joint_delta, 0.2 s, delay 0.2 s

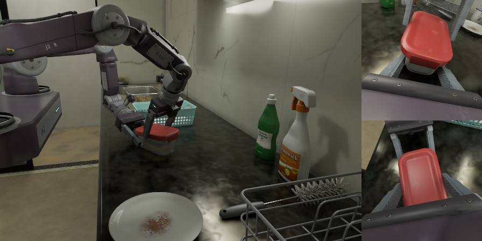R joints -24 65 58 33 61 66, 475 131 77, -18 44 -88, 87 50 7, 97. L joints 37 72 104 81 65 5, 446 185 21, 45 -78 -44, -87 -50 1, 77. Torso joints 721. Camera 302 -736 377, 28 92 -29, 96 -28 2

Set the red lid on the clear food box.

R508562390491577541496 L501500498496500502497
